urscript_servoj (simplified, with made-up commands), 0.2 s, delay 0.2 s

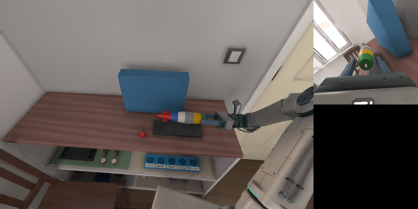R joints 29 50 18 108 58 90 56, 482 95 948, -21 98 0, 86 18 -49, 62. Torso joints 480. Base. Head 17 46. Camera 1 174 1493, 67 21 -72, 30 -96 0
servoj([0.5023, 0.8734, 0.3103, 1.8867, 1.0164, 1.5738, 0.9737])
rq_move(111)
set_torso([0.480])
set_base([0.000, 0.000, 0.0000])
set_head([0.3003, 0.7993])

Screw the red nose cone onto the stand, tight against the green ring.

servoj([0.4917, 0.8120, 0.3034, 1.8817, 1.0184, 1.5505, 1.0072])
set_base([0.000, 0.000, 0.0002])
